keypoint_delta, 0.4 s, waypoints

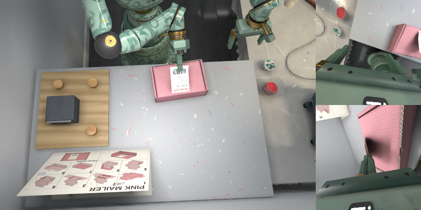R 81 948 407, 12 63 -77, -9 78 62, 0. L 332 871 477, 2 99 -13, -99 0 -16, 110. Base. Camera 1086, -1 97 25, 100 1 0

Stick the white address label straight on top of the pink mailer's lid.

R497543523501490494502485487 L500500500 B500500500
